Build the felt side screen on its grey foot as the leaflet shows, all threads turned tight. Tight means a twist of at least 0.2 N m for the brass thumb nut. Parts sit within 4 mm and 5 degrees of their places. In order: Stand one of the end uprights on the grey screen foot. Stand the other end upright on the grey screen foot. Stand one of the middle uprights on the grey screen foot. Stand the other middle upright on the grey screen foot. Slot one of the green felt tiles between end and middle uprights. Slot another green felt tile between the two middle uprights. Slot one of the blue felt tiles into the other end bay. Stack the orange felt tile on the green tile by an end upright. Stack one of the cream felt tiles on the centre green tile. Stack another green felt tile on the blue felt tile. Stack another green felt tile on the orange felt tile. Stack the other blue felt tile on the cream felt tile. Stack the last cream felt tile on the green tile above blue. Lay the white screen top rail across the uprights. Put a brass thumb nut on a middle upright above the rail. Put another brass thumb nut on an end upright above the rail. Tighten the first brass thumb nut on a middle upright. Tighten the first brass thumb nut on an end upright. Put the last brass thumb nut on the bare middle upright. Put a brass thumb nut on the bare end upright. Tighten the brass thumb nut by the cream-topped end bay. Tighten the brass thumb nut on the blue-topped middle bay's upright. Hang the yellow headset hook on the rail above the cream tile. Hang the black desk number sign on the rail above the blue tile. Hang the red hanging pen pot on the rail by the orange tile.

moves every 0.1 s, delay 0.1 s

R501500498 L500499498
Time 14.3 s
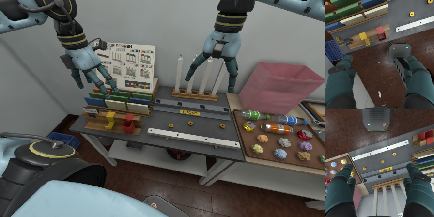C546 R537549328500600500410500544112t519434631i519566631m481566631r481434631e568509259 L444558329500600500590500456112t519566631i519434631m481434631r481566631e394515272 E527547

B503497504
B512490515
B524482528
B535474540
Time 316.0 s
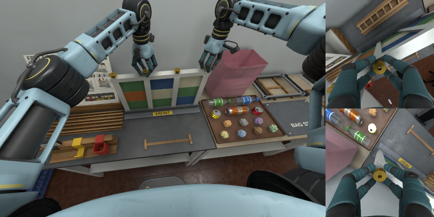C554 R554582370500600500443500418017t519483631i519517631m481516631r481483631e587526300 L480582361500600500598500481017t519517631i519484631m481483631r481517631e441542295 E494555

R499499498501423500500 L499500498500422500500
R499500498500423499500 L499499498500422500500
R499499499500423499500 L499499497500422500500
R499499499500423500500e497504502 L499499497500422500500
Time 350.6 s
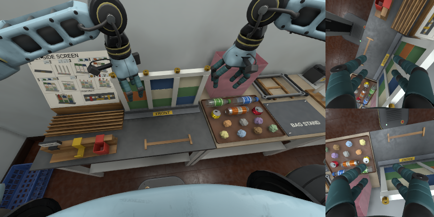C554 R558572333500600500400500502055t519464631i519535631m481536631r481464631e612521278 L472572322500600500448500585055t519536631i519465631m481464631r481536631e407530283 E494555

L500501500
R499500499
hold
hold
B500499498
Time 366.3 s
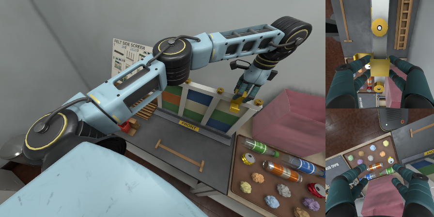C551 R614574262500600501431500572055t519464631i519535631m481536631r481464631e612523185 L580583335500600500544500590034t519526630i519475631m481475631r481525631e506538317 E539552

L498506500
L498509499
L497511499
L497511499
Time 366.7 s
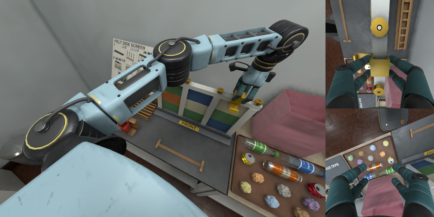C551 R614574262500600501431500572055t519464631i519535631m481536631r481464631e612523185 L580585334500600500544500590034t519526630i519475631m481475631r481525631e505539318 E539552

L497510499
L497507499
hold
L498501499
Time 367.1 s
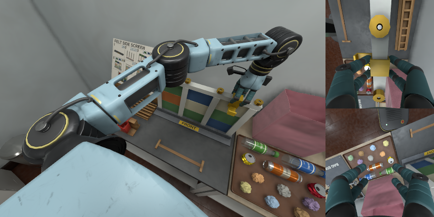C551 R614574262500600501431500572055t519464631i519535631m481536631r481464631e612523185 L580588334500600500544500590034t519526630i519475631m481475631r481525631e504540319 E539552

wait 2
Lt500497500i500506499m500506499r500493499
Lt500499500i500499500m500499500r500501500
Lt500502500i500498500m500498500r500502500
Lt500504500i500496500m500496500r500504500
Lt500508500i500492500m500492500r500508500
Lt500507500
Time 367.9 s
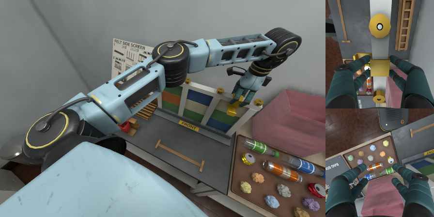C551 R614574262500600501431500572055t519464631i519535631m481536631r481464631e612523185 L580589334500600500544500590040t519529631i519472631m481472631r481528631e505540319 E539552

Lt500504500r500505500
hold
L498496499
L498490500
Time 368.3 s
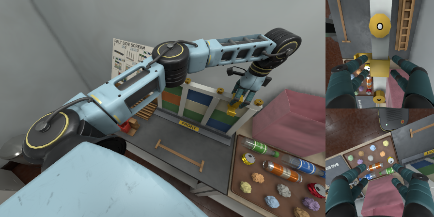C551 R614574262500600501431500572055t519464631i519535631m481536631r481464631e612523185 L580589334500600500544500590051t519534631i519466631m481466631r481534631e504540319 E539552

L494481497t500489500i500511500m500511500r500489500
L487472493t500497500i500505500m500505500r500495500
L475472485t500497500
L460481476i500505500m500505500
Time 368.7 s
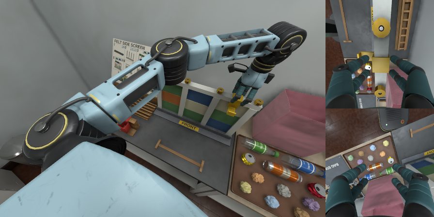C551 R614574262500600501431500572055t519464631i519535631m481536631r481464631e612523185 L578582333501600500544499590041t519529631i519472631m481472631r481528631e501537321 E539552

L447492470
L440500467
L436504471t500497500r500495500
L433507478t500493499i500506498m500507498r500490498
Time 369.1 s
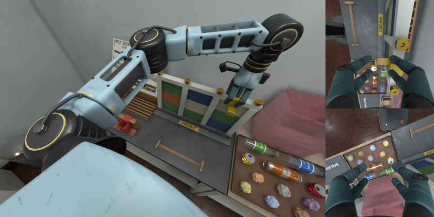C551 R614574262500600501431500572055t519464631i519535631m481536631r481464631e612523185 L563579323502600501544498590037t519529631i519476631m481476631r481529631e484536331 E539552

L432510488t500495500i500501500m500501500r500495500
L432513500t500500501r500499500e440507515
L432515509t500498500i500504500m500504500r500496500e436509511
L433516515499499502500t500501500i500499500m500499500r500501500e435510506
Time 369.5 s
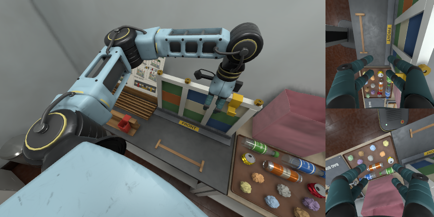C551 R615574262500600501431499572055t519464631i519535631m481536631r481464631e612523185 L541583320502600501544498590031t519525631i519478630m481478631r481523631e463538337 E539552

L434516518t500496499i500504499m500504499r500495499e434513501
L434517520t500499500i500497500m500497500r500502500e432513495
L434517520i500498501e433513489
L434517521m500497501e434513483
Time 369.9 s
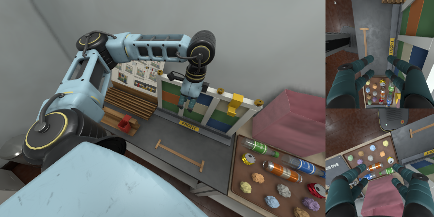C551 R615574262500600501431500572055t519464631i519535631m481536631r481464631e613523185 L520588326501600501543499590027t519523631i519479630m481479630r481521630e441543336 E539552

L435517520e435512477
L435517520
L435517520
L435517520500499501500
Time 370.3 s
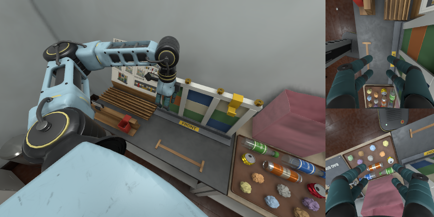C551 R615574262500600501431500572055t519464631i519535631m481536631r481464631e613523185 L499594332501600500543499590030t519523631i519477631m481477631r481523631e420547327 E539552

L435517520
L435517521
L435516520
L435516520e465505454
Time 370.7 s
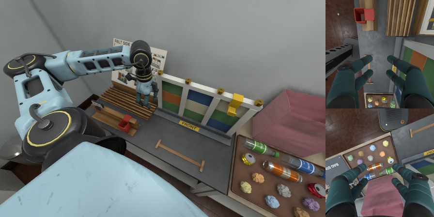C551 R615574262500600501431500572055t519464631i519535631m481536631r481464631e613523185 L478600339501600500542500591030t519523631i519477631m481477631r481523631e404549312 E539552

L435516520e471505456
Re501502501 L434517520e476505459
L435516520e481503462
L435517520e485502466
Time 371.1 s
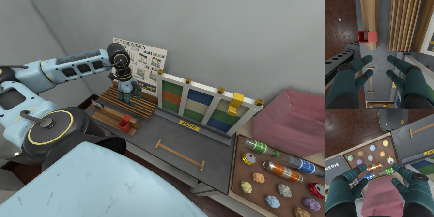C551 R615573262500600501431500572055t519464631i519535631m481536631r481464631e613523185 L457604346501600500542500591030t519523631i519477631m481477631r481523631e395550297 E539552

L435517520500499501500
L435517520
L435516520
L435516520e496501486
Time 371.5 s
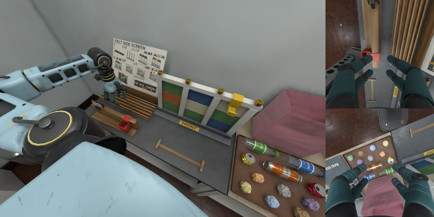C551 R615574262500600501431500572055t519464631i519535631m481536631r481464631e613523185 L436611353501600499541500591030t519523631i519477631m481477631r481523631e392550289 E539552

L435516520e497502490
L435516520e499503496
L437516520
L441515519
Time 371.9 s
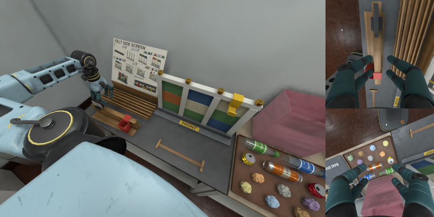C551 R615574262500600501431500572055t519464631i519535631m481536631r481464631e614523185 L415616359501600499541500591030t519523631i519477631m481477631r481523631e392551287 E539552

L450512515501499501500
L462509511
L476505506
L487502503
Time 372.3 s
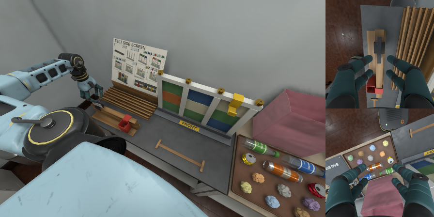C551 R615573262500600501431500572055t519464631i519535631m481536631r481464631e614523185 L399620364501600499541500591030t519523631i519477631m481477631r481523631e392550289 E539552

hold
hold
hold
hold
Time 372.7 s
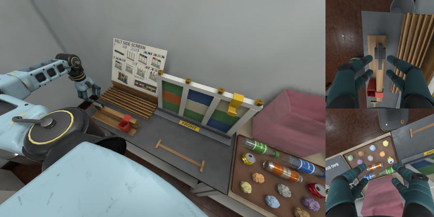C551 R615574262500600500431500572055t519464631i519535631m481536631r481464631e614523185 L397620365500600500541500591030t519523631i519477631m481477631r481523631e393550290 E539552

hold
hold
L501499498
L503499498
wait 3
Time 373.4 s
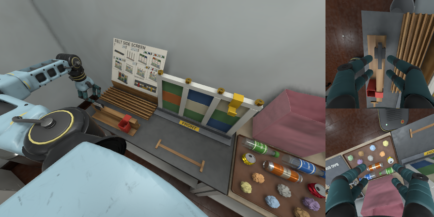C551 R615574262500600500431500572055t519464631i519535631m481536631r481464631e614523185 L397620365500600500541500591030t519523631i519477631m481477631r481523631e392550290 E539552

L500504498
L500510499
L499518499e502505504
L499523500500499500500t500497500i500503500m500503500r500497500e502506505
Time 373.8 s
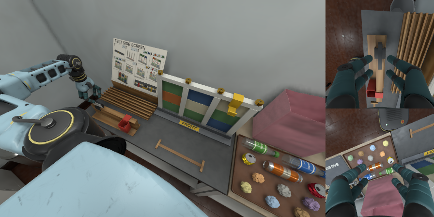C551 R615574262500600500431500572055t519464631i519535631m481536631r481464631e614523185 L398623365500600500541500591030t519523631i519477631m481477631r481523631e393551290 E539552

L499525499i500506499m500505499r500496500
L500524499t500496500i500505500m500505500
L500519499t500494500i500505500m500506500r500494500
L500515499t500496499i500506499m500506499r500495499
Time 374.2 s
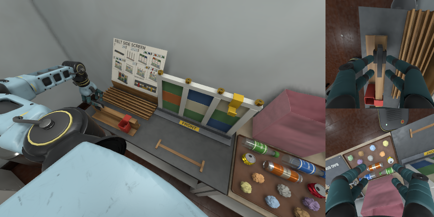C551 R615574262500600500431500572055t519464631i519535631m481536631r481464631e614523185 L397631365500600499540500592022t519520631i519482631m481481631r481520631e394552292 E539552

L500509498t500496500i500504500m500504500r500497500
Lt500496500i500505500m500504500r500496500
Lt500497501m500503501r500497501
Lt500496501m500503501r500497501
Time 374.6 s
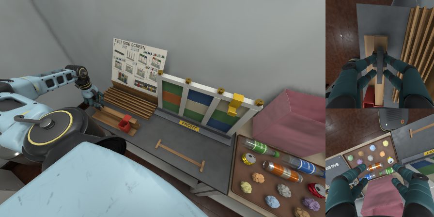C551 R615573262500600500431500572055t519464631i519535631m481536631r481464631e614523185 L397634365500600500540500592012t519515631i519487631m481486631r481515630e394552293 E539552

Lt500499500i500501500m500501500r500500501
Lt500496498i500507497m500506497r500494497
Lt500493496i500513494m500512494r500488494
Lt500491496i500516493m500515493r500485493
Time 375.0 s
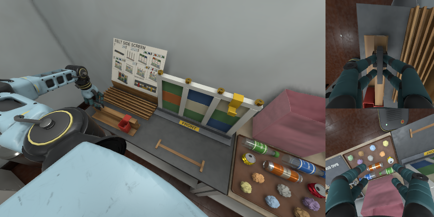C551 R615574262500600500431500572055t519464631i519535631m481536631r481464631e614523185 L397634365500600500540500592009t519513631i519488631m481488631r481513631e394552293 E539552

Lt500491496r500487494
Lm500513494
L500496499
L500490499
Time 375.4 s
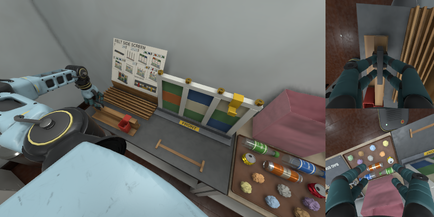C551 R615573262500600500431500572055t519464631i519535631m481536631r481464631e614523185 L397634365500600500540500592007t519512630i519489630m481489630r481512630e394552293 E539552

L501478498
L503463498
L511453496e496497489
L525450493e496498488
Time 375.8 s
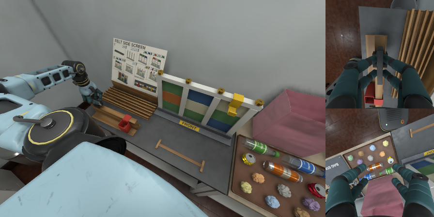C551 R615573262500600500431500572055t519464631i519535631m481536631r481464631e614523185 L399624365500600500540500592007t519512630i519489630m481489630r481512630e393551290 E539552

L540455489
L552464487
L559471485500501500500
L563476484e503499508
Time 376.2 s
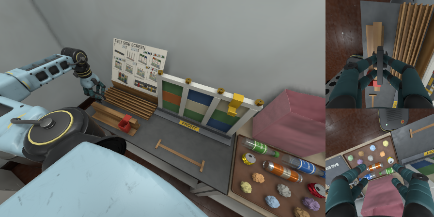C551 R615574262500600500431500572055t519464631i519535631m481536631r481464631e614523185 L413611362500600501540500592007t519512630i519489630m481489630r481512630e392550288 E539552

L565477484e504501512
L565478484499501499500e506501518
L565478484e508500522
L565478484e510499526
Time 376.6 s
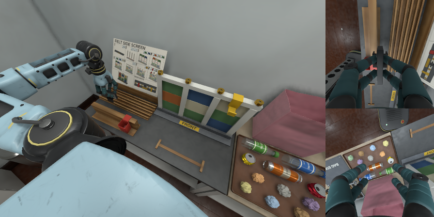C551 R615574262500600500431500572055t519464631i519535631m481536631r481464631e614523185 L435604357500600500541500591007t519512630i519489630m481489630r481512630e393550292 E539552

L565478484e513499530
L565478484e516499534
L565478483499501499500
L565478484
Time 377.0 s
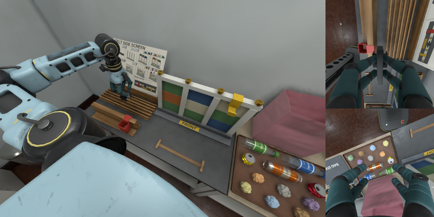C551 R615574262500600500431500572055t519464631i519535631m481536631r481464631e613523185 L456597353500600500541500591007t519512630i519489630m481489630r481512630e398550303 E539552

L565478484
L565478484500501499500
L565478484
L564478483
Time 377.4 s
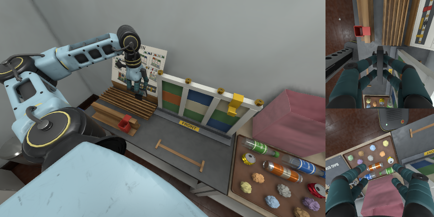C551 R615574262500600500431500572055t519464631i519535631m481536631r481464631e613523185 L477590348500600500542500591007t519512630i519489630m481489630r481512630e409548317 E539552

L564477484500501500500
L564478484
L564478484500501499500i500515493r500488495e557486531
L564478484500501499500
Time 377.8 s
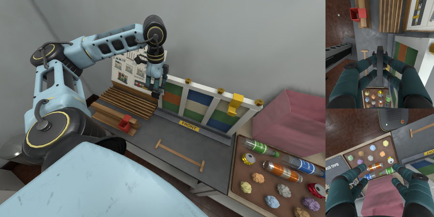C551 R615574262500600500431500572055t519464631i519535631m481536631r481464631e613523185 L499583344499600500543500590007t519512630i519489630m481489630r481512630e426545330 E539552

L563478484
L563478485501501499500
L562480488504501497500
L560483492508501495500
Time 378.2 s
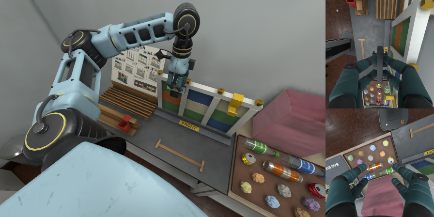C551 R615573262500600500431500572055t519464631i519535631m481536631r481464631e613523185 L520575340500600501544499590007t519512630i519489630m481489630r481512630e446539336 E539552

L555487497512500493500
L549490502515500491500
L541494507515500491500
L532497513513500492500
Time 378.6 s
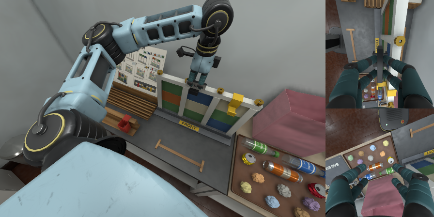C551 R615573262500600500431500572055t519464631i519535631m481536631r481464631e613523185 L537572340507599515543483588007t519512630i519489630m481489630r481512630e459536337 E539552

L523500516509500495500
L515501518
L509502515
L504502509
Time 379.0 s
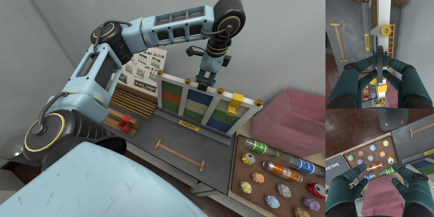C551 R615573262500600501431500572055t519464631i519535631m481536631r481464631e613523185 L544572346511597522543475587007t519512630i519489630m481489630r481512630e463536337 E539552

hold
L499501500
hold
hold
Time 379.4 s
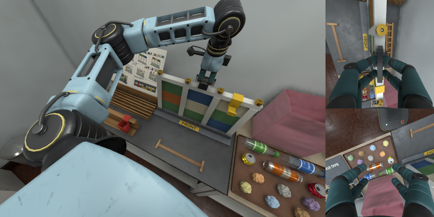C551 R615573262500600501431500572055t519464631i519535631m481536631r481464631e613523185 L545573347511597523543474587007t519512630i519489630m481489630r481512630e464536337 E539552

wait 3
L498500500r500489496
L497500500
hold
hold
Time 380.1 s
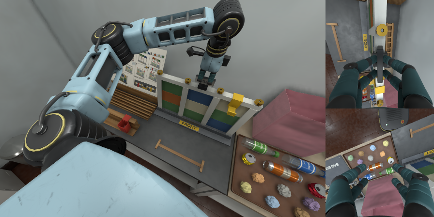C551 R615573262500600501431500572055t519464631i519535631m481536631r481464631e613523185 L544573347511597523543474587007t519512630i519489630m481489630r481513630e463536337 E539552

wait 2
L500503498500501500500
L500506497
L501506498
L501504501
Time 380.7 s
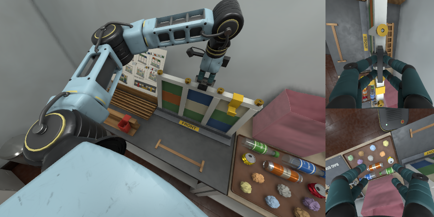C551 R615573262500600501431500572055t519464631i519535631m481536631r481464631e613523185 L544574346511597523543474586007t519512630i519489630m481489630r481512630e463537337 E539552

L502501503499501500500
L502500505497501501500
L502500506492500504500
L503501508488500506500
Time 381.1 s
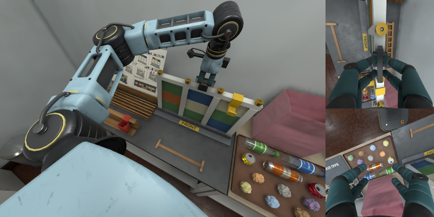C551 R615573262500600501431500572055t519464631i519535631m481536631r481464631e613523185 L545575348511597521544477587007t519512630i519489630m481489630r481513630e465537337 E539552

L504501509484500508500
L504502508484500508500
L502504505488500506500
L500506501t500491496m500512495
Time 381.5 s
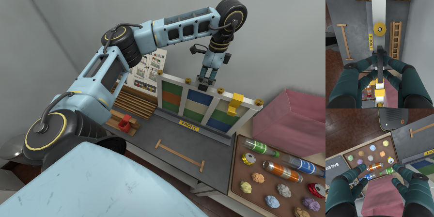C551 R615573262500600501431500572055t519464631i519535631m481536631r481464631e613523185 L547576350502600503545496589007t519512630i519489630m481489630r481513630e472538335 E539552

L498508499
L498509498
L498508498
L499507499
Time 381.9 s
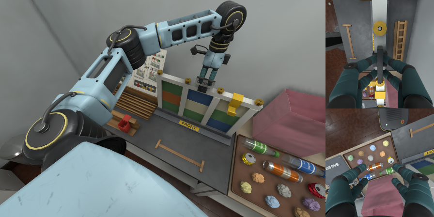C551 R614573261500600501431500572055t519464631i519535631m481536631r481464631e613523184 L547578350500600500545500589007t519512630i519489630m481489630r481513630e473539336 E539552

hold
hold
hold
hold
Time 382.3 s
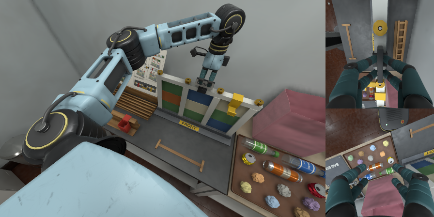C551 R615573262500600501431500572055t519464631i519535631m481536631r481464631e613523185 L547579350501600500545500589006t519512630i519489630m481489630r481513630e473539336 E539552

Lt500495498i500508497m500506498r500494498
Lt500500501i500500501m500501500r500501500
Lt500502500i500498500m500498500r500502500
Lt500504500i500496500m500496500r500504500
Lt500508500i500491500m500491500r500507500
Lt500509500i500490500m500490500r500507500
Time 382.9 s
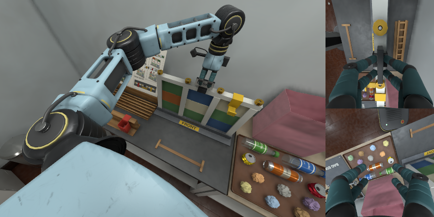C551 R615573262500600500431500572055t519464631i519535631m481536631r481464631e613523185 L547580350500600500545500589012t519515630i519486630m481487630r481516631e472540336 E539552

Lt500505501i500493501m500492501
hold
L498496499
L498489500
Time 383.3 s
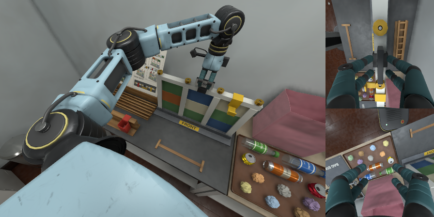C551 R615573262500600501431500572055t519464631i519535631m481536631r481464631e613523185 L547580350500600500545500589027t519522631i519478631m481478631r481522631e472539336 E539552

L494480497t500512500i500488500m500488500r500512500
L486472492t500524500i500476500m500476500r500524501
L473473483t500534500i500465500m500466500r500535501e477489503
L457483473t500527500m500472500r500528500e460494505
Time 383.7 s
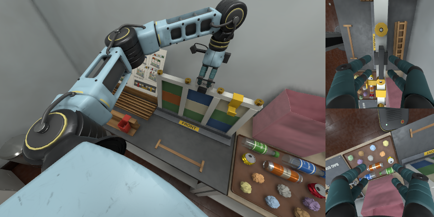C551 R614574261500600500431500572055t519464631i519535631m481536631r481464631e613523184 L544573349501600500545500589055t519537632i519465632m481465632r481535632e469537336 E539552

L445494468i500482499m500482499e448500505
L438503466
L436510469
L435518475
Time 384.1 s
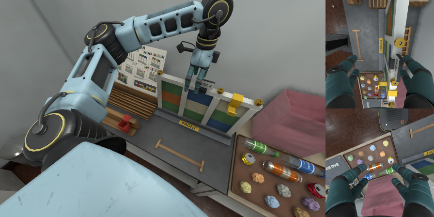C551 R615574262500600501431500572055t519464631i519535631m481536631r481464631e613523185 L528571339501600501545498589099t519558632i519443631m481443631r481557631e451538337 E539552

L436527482498499501500
L438535491
L440540497499499501500
L441543501
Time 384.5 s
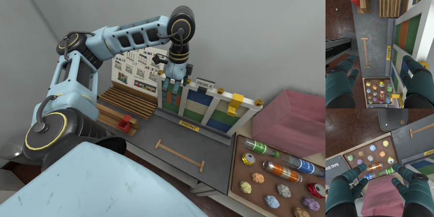C551 R615574262500600501431500572055t519464631i519535631m481536631r481464631e613523185 L507581333502600500545499590099t519558632i519442631m481442631r481558631e429544332 E539552

L442544502499499501500
L443543503
L443543503500498501500
L443543503
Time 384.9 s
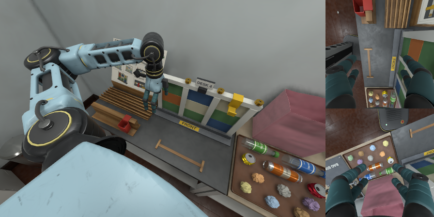C551 R615574262500600501431500572055t519464631i519535631m481536631r481464631e613523185 L489595334501600500544500590100t519558632i519442631m481442631r481558631e411548319 E539552

L443543503
L443543503500499501500e464501454
L443543503500499501500e470499455
L443543503e476498457
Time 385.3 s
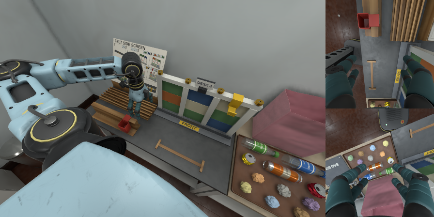C551 R615574262500600501431500572055t519464631i519535631m481536631r481464631e613523185 L470610336501600500542500591100t519558632i519442631m481442631r481558631e398548304 E539552

L445541503501499501500e482495462
L448539503e486496467
L456533503501499501500e490496475
L466525502e495496485
